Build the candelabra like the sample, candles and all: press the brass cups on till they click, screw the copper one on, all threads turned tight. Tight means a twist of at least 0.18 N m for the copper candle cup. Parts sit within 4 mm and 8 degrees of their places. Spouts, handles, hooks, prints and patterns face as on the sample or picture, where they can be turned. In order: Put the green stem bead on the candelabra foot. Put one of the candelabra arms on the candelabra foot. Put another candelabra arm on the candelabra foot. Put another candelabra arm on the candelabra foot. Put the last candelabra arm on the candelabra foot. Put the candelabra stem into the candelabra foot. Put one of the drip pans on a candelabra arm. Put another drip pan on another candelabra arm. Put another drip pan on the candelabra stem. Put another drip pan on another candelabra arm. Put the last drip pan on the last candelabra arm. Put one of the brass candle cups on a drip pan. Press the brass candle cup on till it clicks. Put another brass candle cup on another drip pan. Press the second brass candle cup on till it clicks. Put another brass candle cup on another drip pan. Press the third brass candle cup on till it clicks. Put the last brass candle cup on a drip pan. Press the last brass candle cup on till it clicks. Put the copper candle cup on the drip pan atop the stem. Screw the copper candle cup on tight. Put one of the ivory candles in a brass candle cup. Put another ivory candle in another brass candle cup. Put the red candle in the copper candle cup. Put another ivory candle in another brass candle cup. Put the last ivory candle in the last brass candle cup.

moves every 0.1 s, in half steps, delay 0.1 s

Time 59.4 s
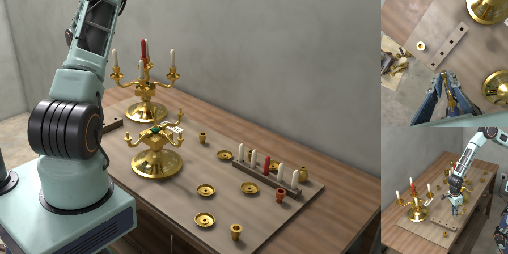C531 R416665556497600503599503514015e452544492

R530488486497538500500
R529488488497538500500
R532488487497538500500
R530488489497538500500
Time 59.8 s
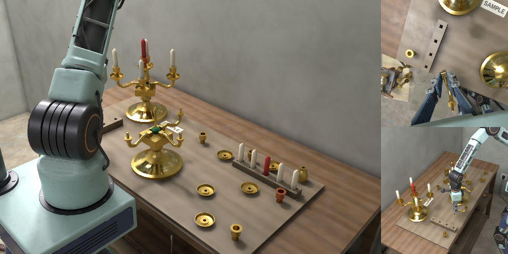C531 R422663553497600503599503485015e453540489

R530488489497538500500
R530488489499538502500
R529488488500538500500
R530488486498538499500
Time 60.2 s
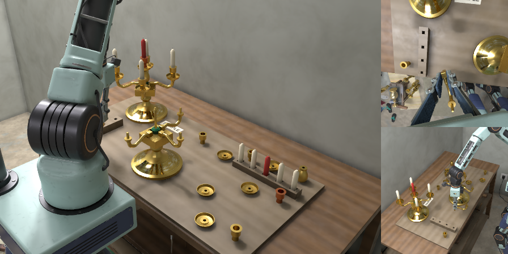C531 R429660551497600503590504457015e453536485

R529488488497538500500
R532488487497538500500
R532488487497538500500
R530488489497538500500
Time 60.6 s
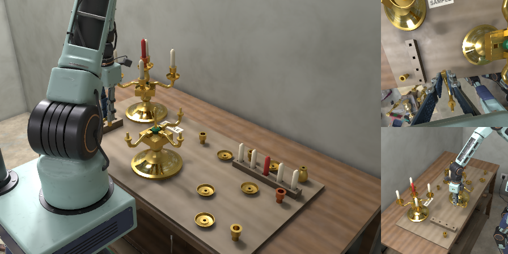C531 R435658548498600502574503433015e453532482

R530488489497538500500
R530486489500538500500
R530488486500538500500
R530488486497538500500
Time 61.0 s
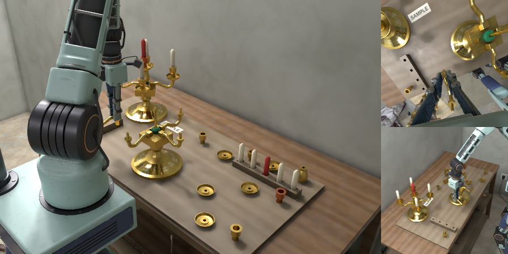C531 R442655545498600502552503415015e453529478

R530488489497538500500
R530488489497538500500
R530488486498538499500
R530488486498538499500e507488485
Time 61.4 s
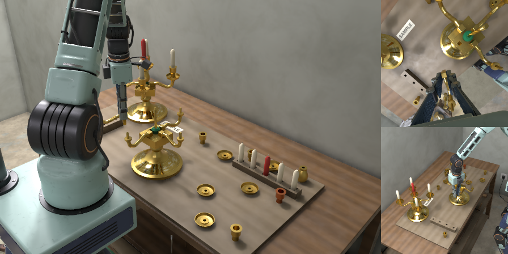C531 R448653542498600501525501403015e453526475

R529488488500538500500e509490486
R530488489499538502500
R530488489497538500500
R532488487498538499500
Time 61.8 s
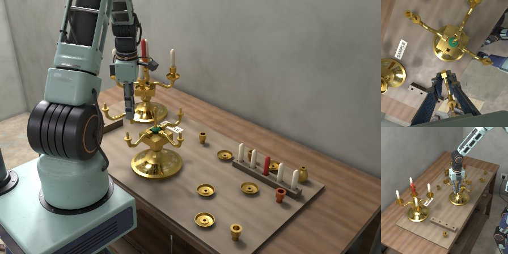C531 R455650539499600501496501400015e454524472

R530488489500538500500
R530488486500538500500
R530488486498538499500
R530488489498538499500
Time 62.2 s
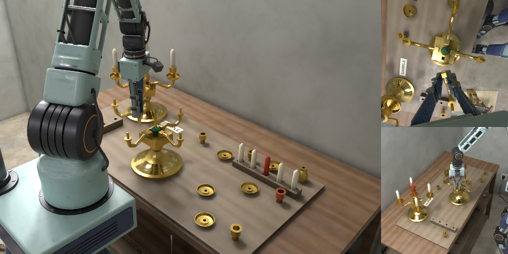C531 R461648536499600500468500405015e454522470

R530488489498538499500
R529490488500538500500
R525502489500538500500
R521516491500536500500
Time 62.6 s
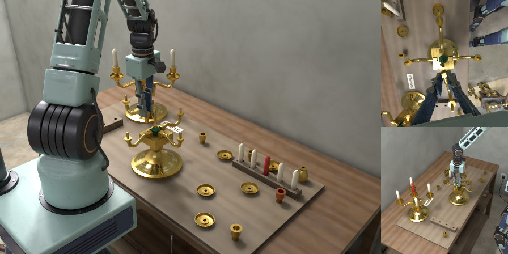C531 R468646534500600500442500418015e454520468

R510520495500526500500
R504516498500514500500
R500508500
hold
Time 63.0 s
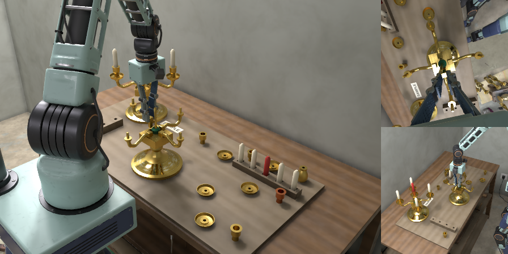C531 R470650533500600500429500429015e454521469

R500500500500500500500
hold
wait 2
R499504502
R497512500501500498500
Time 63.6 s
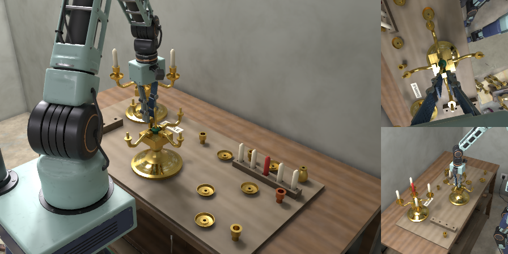C531 R470650533500600500429500429015e454522470

R497516500
R500514500
hold
R500502500
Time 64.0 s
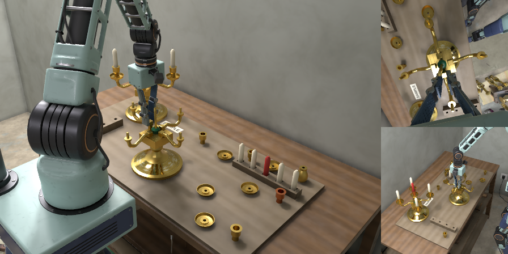C531 R469653533500600500429500429015e453523471

hold
hold
R500512500
R500522500
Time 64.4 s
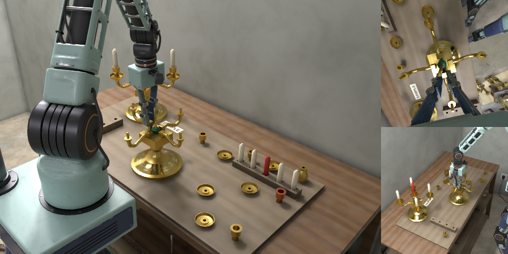C531 R469654533501600500429500429015e453523471

R500522500
R500512500
R500506500
R500502500500500500511
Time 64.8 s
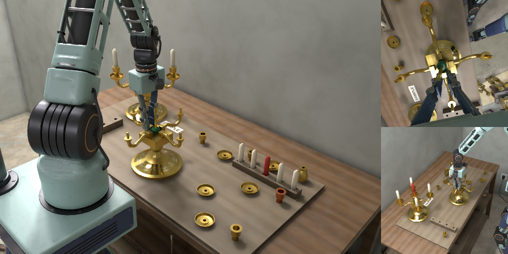C531 R469658533500600500429500429015e454525474

hold
hold
hold
R500496500
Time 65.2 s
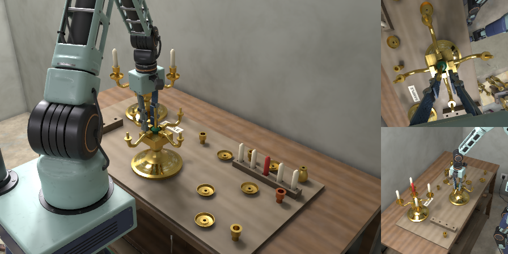C531 R469658533500600500429500429026e454525474

R500482500
R500462500500498500500
R500434500500490500500
R500410500500480500500
